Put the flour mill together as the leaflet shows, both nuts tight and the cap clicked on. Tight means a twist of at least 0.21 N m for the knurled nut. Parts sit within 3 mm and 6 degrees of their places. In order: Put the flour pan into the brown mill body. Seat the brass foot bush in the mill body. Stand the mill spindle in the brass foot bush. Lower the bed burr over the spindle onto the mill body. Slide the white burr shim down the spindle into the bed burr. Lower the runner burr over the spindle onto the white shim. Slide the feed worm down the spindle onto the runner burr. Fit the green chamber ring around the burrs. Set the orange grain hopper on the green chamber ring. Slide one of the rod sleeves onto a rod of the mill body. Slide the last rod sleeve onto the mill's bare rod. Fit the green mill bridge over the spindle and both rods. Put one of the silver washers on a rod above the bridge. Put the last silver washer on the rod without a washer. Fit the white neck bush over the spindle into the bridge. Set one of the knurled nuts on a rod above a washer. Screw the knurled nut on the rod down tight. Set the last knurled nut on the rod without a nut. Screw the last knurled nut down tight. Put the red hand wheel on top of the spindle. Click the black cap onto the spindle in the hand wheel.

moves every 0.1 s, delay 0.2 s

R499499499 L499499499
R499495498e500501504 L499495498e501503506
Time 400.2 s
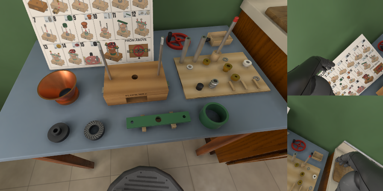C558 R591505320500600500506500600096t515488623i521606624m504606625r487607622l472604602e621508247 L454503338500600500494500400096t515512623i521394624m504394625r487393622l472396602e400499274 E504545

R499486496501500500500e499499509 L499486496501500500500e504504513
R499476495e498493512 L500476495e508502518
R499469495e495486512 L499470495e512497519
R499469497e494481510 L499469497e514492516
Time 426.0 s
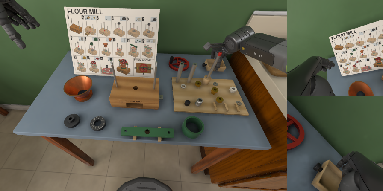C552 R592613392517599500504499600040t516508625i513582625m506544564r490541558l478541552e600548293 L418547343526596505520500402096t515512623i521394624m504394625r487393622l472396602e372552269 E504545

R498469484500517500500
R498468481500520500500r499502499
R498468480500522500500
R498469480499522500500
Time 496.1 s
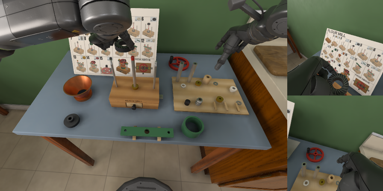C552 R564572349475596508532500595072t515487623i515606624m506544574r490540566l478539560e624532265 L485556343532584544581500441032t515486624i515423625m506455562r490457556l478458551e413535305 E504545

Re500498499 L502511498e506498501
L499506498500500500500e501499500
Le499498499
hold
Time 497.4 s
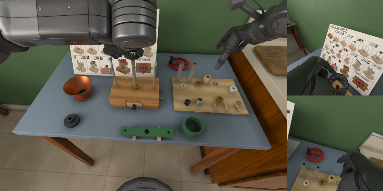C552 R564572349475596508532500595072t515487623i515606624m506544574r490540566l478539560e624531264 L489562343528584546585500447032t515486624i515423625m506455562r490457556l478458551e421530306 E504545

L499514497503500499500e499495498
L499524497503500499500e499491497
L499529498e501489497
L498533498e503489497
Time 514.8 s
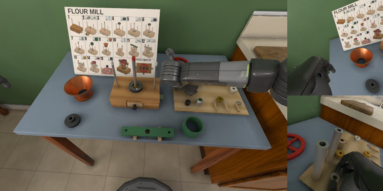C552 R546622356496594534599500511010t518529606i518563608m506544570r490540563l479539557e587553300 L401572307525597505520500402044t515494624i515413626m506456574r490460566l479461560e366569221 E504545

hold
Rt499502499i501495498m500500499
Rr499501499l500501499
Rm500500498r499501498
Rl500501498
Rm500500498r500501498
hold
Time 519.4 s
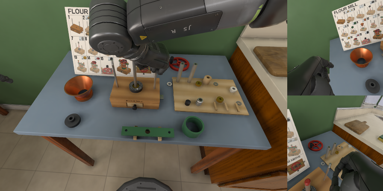C552 R504572334488594532594501533000t517539606i519551608m507544568r490541561l478540555e560510295 L401572307525597505520500402072t516512623i516396624m506456574r490460566l479461560e366569221 E504545

Rt500501499
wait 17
R507500499500498500500 Lt499494501i499501500
R514500498499495499500 Lt499489501i499507501
R525499497499490499500 Lt500486501i500511501
R534499496499486499500 Lt500488497i500509500
R542499495499482499500 Lt500488491i500506498
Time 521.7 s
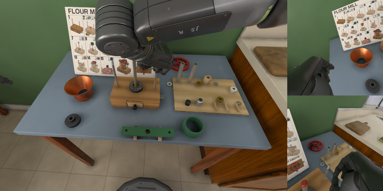C552 R508572334487594531592500538000t517539606i519551608m507544568r490541561l478540555e565509294 L401572307526597505520500402056t515502624i515404627m506456574r490460566l479461560e366569221 E504545

R546500495499480499500 Lt501487483i500507490
R547500495499480499500 Li501511483
R546500495499480498500 Lt501490491i501510484
R546499494499480498500 Lt500497497i501510491
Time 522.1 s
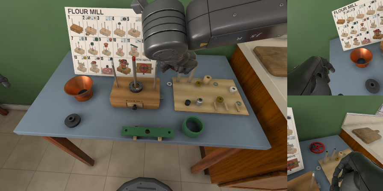C552 R522572332482595527582500557000t517539606i519551608m507544568r490541561l478540555e581510290 L401572307526597505520500402036t516486612i515416620m506456574r490460566l479461560e366569221 E504545

R546499494499480498500e560514463 Lt500496499i500503498
R548500495498480499500e559519458 Lt500496500i500505500
R548500495498480498500e555521454 Lt500499500i500501500
R546500495499480499500 Lt500497499i501505498m500500498r500500498l500499498
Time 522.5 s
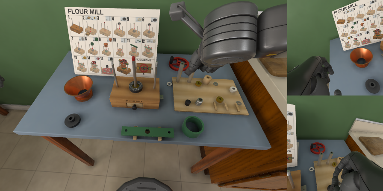C552 R538572330478595520565499576000t517539606i519551608m507544568r490541561l478540555e604514279 L401572307526597505520500402024t517480606i516426608m506456574r490460566l479461560e365569221 E504545

R543500495499481498500 Lt500499500i500502500m500501500r500500501l501500500
R537500496499484499500 Li500503500r500499500
R530499497499487499500 Li500499501m500500501r500500501l500500501
R522499498500491499500
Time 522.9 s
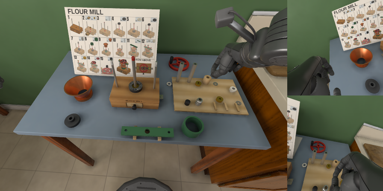C552 R556572328476596511541500591000t517539606i519551608m507544568r490541561l478540555e626526259 L400572307525597505520500402019t516477606i517430607m506457574r490460566l479461559e365569221 E504545

R515499499500493499500 L501499501
R508500500 L506498505
L512496511500500501500
L523492520500501502500
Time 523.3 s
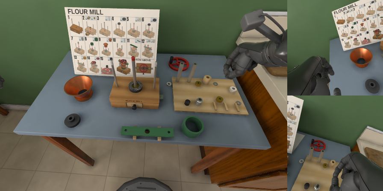C552 R562572327475597509532500595000t517539606i519551608m507544568r490541561l478540555e630530252 L400572307525597505520500402020t516477607i517429608m506456574r490460566l478461560e365569221 E504545

L532489528499501502500
L541487534499501503500
L545487537500501503500
L547488536500501503500
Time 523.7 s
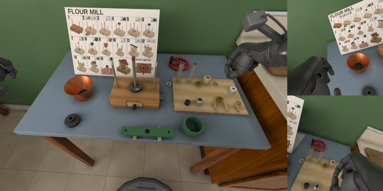C552 R563572327476597509532500595000t517539606i519551608m507544568r490541561l478540555e631530252 L411569317523597504519499402020t516477607i517429608m506456574r490460566l478461560e363556233 E504545

L548489534500501502500
L550491532500501503500e518453551
L551493530500501503500e524455550
L553494528500501503500e530456549
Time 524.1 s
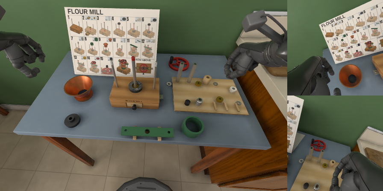C552 R563572327476597509532500595000t517539606i519551608m507544568r490541561l478540555e630530252 L427565328520598503518499402020t516477607i517429608m506456574r490460566l478461560e365542248 E504545

L555496526500501502500
L555498524500501502500
L556498524501502502500
L556499523501502503500
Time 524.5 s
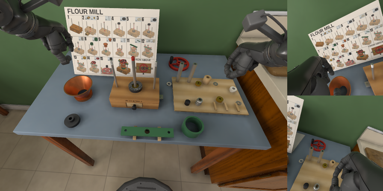C552 R563572327476597509532500595000t517539606i519551608m507544568r490541561l478540555e630530252 L449563340516599502516499401020t516477607i517429608m506456574r490460566l478461560e379523271 E504545

L556499523500501503500e550478541
L556499522500501503500e552481537
L556499523500501502500e554484533
L556499522500501502500
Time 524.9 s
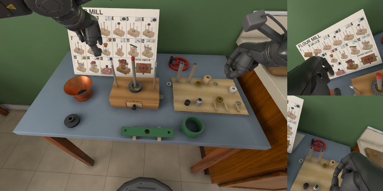C552 R563573327476597509532500595000t517539606i519551608m507544568r490541561l478540555e630530251 L467564348512599501515499401020t516477607i517429608m506456574r490460566l478461560e392517283 E504545

L554501522500501503500
L552505520501501503500
L548511517501501503500
L545518513501501502500
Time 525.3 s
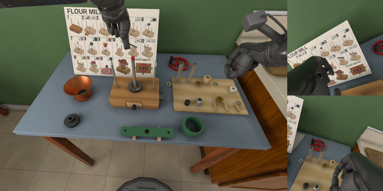C552 R563572327475597508532500595000t517539606i519551608m507544568r490541561l478540555e630530251 L488564357508600500513499401020t516477607i517429608m506456574r490460566l478461560e413512295 E504545

L542524511500502502500
L538531508500502502500
L535538505500501503500
L531544501500501503500
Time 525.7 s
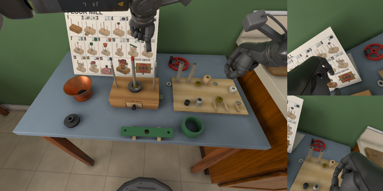C552 R563572327475597508532500595000t517539606i519551608m507544568r490541561l478540555e630530251 L505571362505600500511499401020t516477607i517429608m506456574r490460566l478461560e431514303 E504545

L529549499501501503500
L527551498501501502500
L526553497500501502500e536526506
L526551497500501502500e534534506
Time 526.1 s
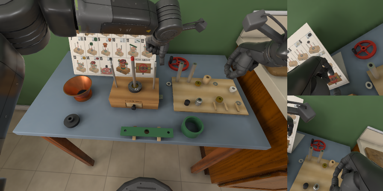C552 R562572327475597508532500595000t517539606i519551608m507544568r490541561l478540555e630530251 L518591363500600500510500400020t516477607i517429608m506456574r490460566l478461560e448525308 E504545

L524548497500502502500e527546507
L519544497500501502500e518552506
L511537499e511547504
L505527499e506536502
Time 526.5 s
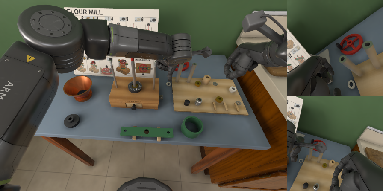C552 R562573327475597508532500595000t517539606i519551608m507544568r490541561l478540555e629530251 L527610362497600499508499400020t516477607i517429608m506456574r490460566l478461560e458540311 E504545

L501518499501500500500e500523500
L499508499
hold
hold
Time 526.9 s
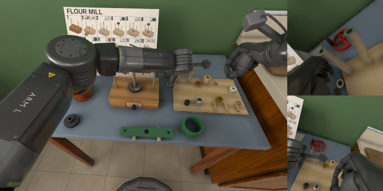C552 R562572327475597509532500595000t517539606i519551608m507544568r490541561l478540555e630530251 L529618362496600499508500400020t516477607i517429608m506456574r490460566l478461560e459550311 E504545

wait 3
R498498499
R497498498
hold
hold
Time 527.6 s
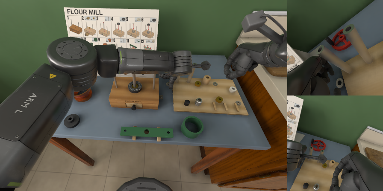C552 R562573327475597508532500595000t517539606i519551608m507544568r490541561l478540555e629530252 L529619362496600500508500400020t516477607i517429608m506456574r490460566l478461560e459550311 E504545

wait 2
Rt501499503i500502502m500499503
Rt500488512i497519515m499499518r500500501
Rt499467518i500539519m497521546r500500502l501500501
Rt497459513i505548510m497552551r500499503l501499502
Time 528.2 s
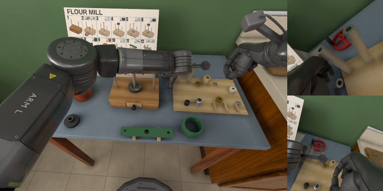C552 R562573327475597508532500595000t518538608i519553610m507543570r490541561l478540555e629530252 L529619362496600500508500400020t516477607i517429608m506456574r490460566l478461560e459550311 E504545

Rt498464504i505531501m499553534r500498503l500499504
Rt500482499i504513498m502536510r500499503
Rt500491499i502505499m503518500
Rt500496499m502511499
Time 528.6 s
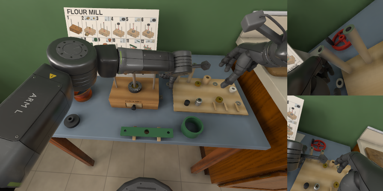C552 R562573327475597508532500595088t515494624i522602625m504592626r490539564l479539558e629530252 L529619362496600500508500400020t516477607i517429608m506456574r490460566l478461560e459550311 E504545

Rr500501501
Rm500503500
L499500499
L499502499e500508500
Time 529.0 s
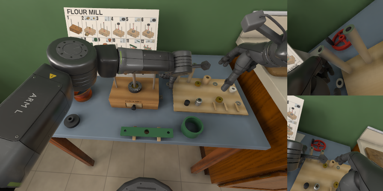C552 R562573327475597508532500595096t516488623i524606624m506606625r490540566l478539559e629530252 L529619362496600500508500400020t516477607i517429608m506456574r490460566l478461560e459550311 E504545

L499505499e499512500
L499506499e499513500
L499505499e500511500
L499505499e500511499
